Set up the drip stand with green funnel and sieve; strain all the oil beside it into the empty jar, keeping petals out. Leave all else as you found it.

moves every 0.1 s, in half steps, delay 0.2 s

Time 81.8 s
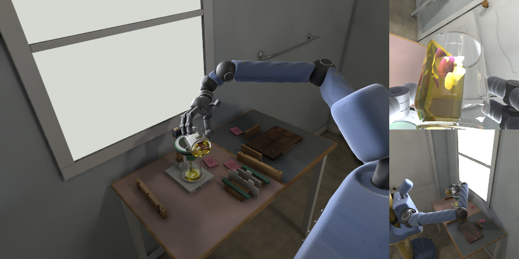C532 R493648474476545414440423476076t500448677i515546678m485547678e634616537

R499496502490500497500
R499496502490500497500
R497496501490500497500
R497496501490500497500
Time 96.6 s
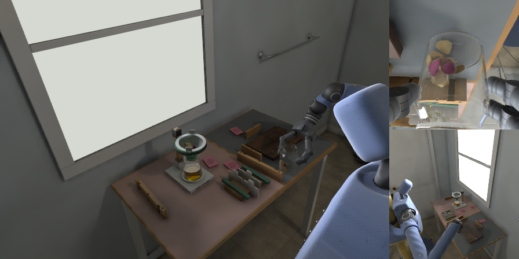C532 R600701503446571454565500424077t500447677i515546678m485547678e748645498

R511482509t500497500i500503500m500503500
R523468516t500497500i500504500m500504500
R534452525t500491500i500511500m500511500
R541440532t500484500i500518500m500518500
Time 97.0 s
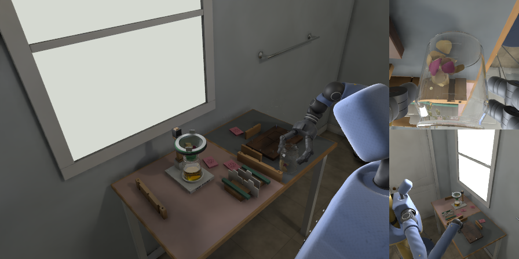C532 R602699505446571454565500424082t500445676i515549678m485550678e750645497

R542432535t500487500i500517500m500517500
R540424534
R538418530i500505500e498484499
R533416527e492480505
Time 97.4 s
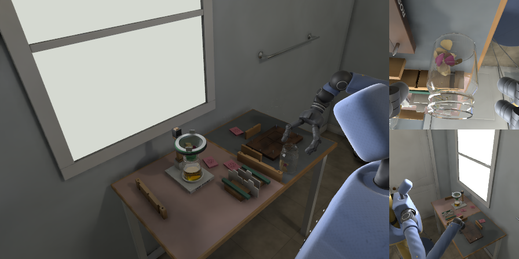C532 R611686513446571455565501424114t500430677i515566678m485567678e752644495

R524426522e489484510
R516448512e493488508
R507476504
R501490498
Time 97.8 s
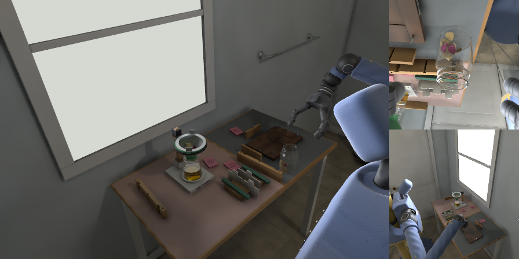C532 R618670519446571455565501424118t500429677i515569678m485569678e750640496

hold
hold
hold
hold
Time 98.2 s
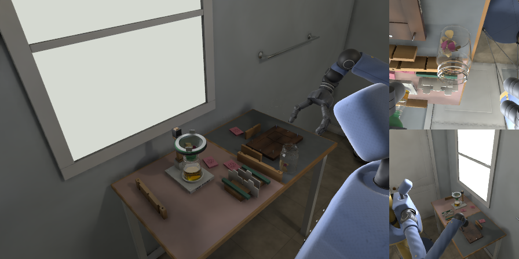C532 R618669519446571454565501424118t500429677i515569678m485569678e750640496

hold
hold
hold
hold
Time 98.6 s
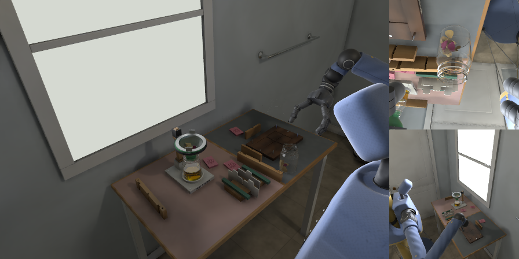C532 R618669519446571454565500424118t500429677i515569678m485569678e750640496

hold
hold
hold
hold
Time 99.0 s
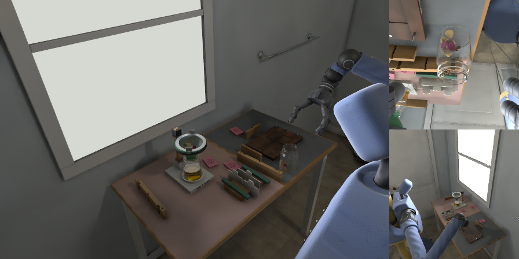C532 R618669519446571454565500424118t500429677i515569678m485569678e750640496

hold
hold
hold
hold
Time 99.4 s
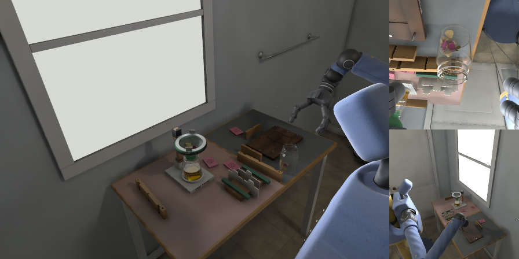C532 R618669519446571454565500424118t500429677i515569678m485569678e750640496

done
